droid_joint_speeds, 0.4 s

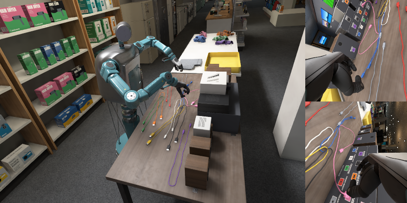R joints 65 34 -61 104 41 -63 -21, 588 -110 156, 54 -24 -80, 34 94 -5, 19, tips 17 23 107, 17 72 108, 6 43 74. L joints 58 90 -65 130 51 -48 22, 428 371 138, 12 25 -96, -89 46 0, 8, tips 17 -31 107, 18 -64 108, 6 -44 74. Torso joints 300. Base. Camera 806 -1226 830, -35 78 -52, 94 33 -12

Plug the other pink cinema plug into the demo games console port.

[-0.22, -0.56, -0.19, 0.17, -1.17, -1.04, 1.24, 0.80, 0.000, 0.000, 0.000, 0.000, 0.000, 0.000, 0.000, 0.000, 0.000, 0.00, 0.00, 0.00, 0.00, 0.00, 0.00, 0.00, 0.91, 0.000, 0.000, 0.000, 0.000, 0.000, 0.000, 0.000, 0.000, 0.000, 0.000, 0.000, 0.000, 0.000]
